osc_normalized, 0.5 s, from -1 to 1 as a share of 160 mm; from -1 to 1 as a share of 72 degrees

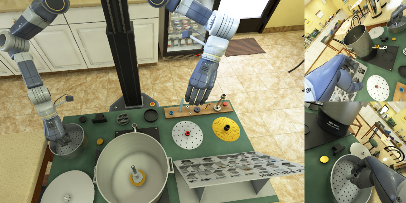R 489 -270 99, 0 -1 -100, 96 27 0, 8, tips 15 36 125, 24 59 126, 6 60 125, -10 42 56, -22 42 51. L 475 292 343, 0 0 -100, -83 56 0, 50, tips 15 -15 124, 21 -79 125, 4 -80 125, -12 -80 122, -27 -82 109. Base. Camera 830 113 807, -59 4 -81, 10 100 -2

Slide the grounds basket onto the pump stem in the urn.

[0.022, 0.033, 0.527, 0.000, 0.000, 0.000, 1.00, 0.000, 0.000, 0.000, 0.000, 0.000, 0.000, 0.000, 0.000, 0.000, 0.002, 0.013, -0.006, 0.000, 0.000, 0.000, 0.000, 0.000, 0.000, 0.000, 0.000, 0.000, -0.03, 0.000, 0.000, 0.000, 0.000, 0.000, 0.000, 0.000, 0.000, 0.000, 0.000, 0.000, 0.000, 0.000, 0.000, 0.000, 0.000, 0.000, 0.000]
